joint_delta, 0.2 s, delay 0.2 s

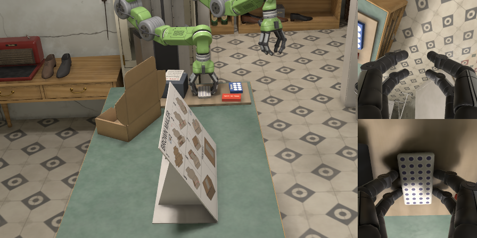R joints -21 -17 67 51 45 -127 4, 465 -51 28, 0 0 -100, 46 89 0, 57, tips 18 -40 147, 18 34 147, -18 34 147, -18 -35 147. L joints 13 -26 86 58 52 -133 -53, 501 284 150, 21 0 -98, 0 100 0, 30, tips 18 23 146, 18 -23 146, -18 -22 146, -18 23 146. Torso joints 770. Base. Camera 2158 -911 949, -80 35 -49, 43 90 -6

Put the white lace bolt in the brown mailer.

R500499499501499502499479t500512498i500482496m500482496r500519496 L500501500499500500500501t500500500i500500500m500500500r500500500 B500500500
